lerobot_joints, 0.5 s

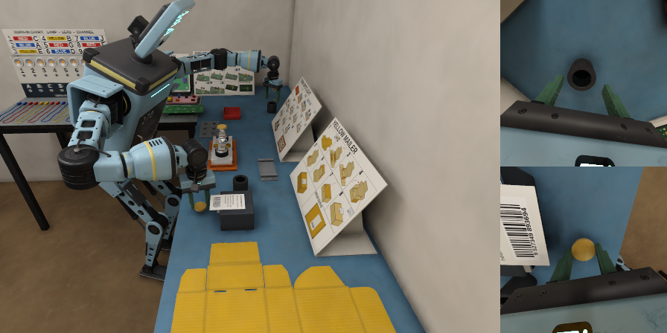R joints 103 70 -84 112 -97 85 -78, 448 -371 32, -1 0 -100, -86 -51 0, 42. L joints 122 58 -101 51 -84 86 53, 568 586 85, 0 1 -100, -87 50 0, 73. Torso joints 401. Base. Camera 768 -1100 700, -16 82 -55, 98 20 1
{"right_j1.pos": 102.9, "right_j2.pos": 70.1, "right_j3.pos": -84.0, "right_j4.pos": 112.3, "right_j5.pos": -97.0, "right_j6.pos": 85.2, "right_j7.pos": -78.3, "right_grip.pos": 38, "left_j1.pos": 121.5, "left_j2.pos": 57.7, "left_j3.pos": -100.9, "left_j4.pos": 51.2, "left_j5.pos": -84.3, "left_j6.pos": 85.7, "left_j7.pos": 53.2, "left_grip.pos": 66, "t1.pos": 401.2, "forward.pos": 0.0, "left.pos": 0.0, "turn_left.pos": 0.0}

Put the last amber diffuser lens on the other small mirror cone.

{"right_j1.pos": 111.0, "right_j2.pos": 63.9, "right_j3.pos": -78.3, "right_j4.pos": 116.3, "right_j5.pos": -89.3, "right_j6.pos": 96.8, "right_j7.pos": -69.8, "right_grip.pos": 34, "left_j1.pos": 121.6, "left_j2.pos": 57.7, "left_j3.pos": -100.9, "left_j4.pos": 51.1, "left_j5.pos": -84.3, "left_j6.pos": 85.8, "left_j7.pos": 53.1, "left_grip.pos": 66, "t1.pos": 400.7, "forward.pos": 0.0, "left.pos": 0.0, "turn_left.pos": 0.0}
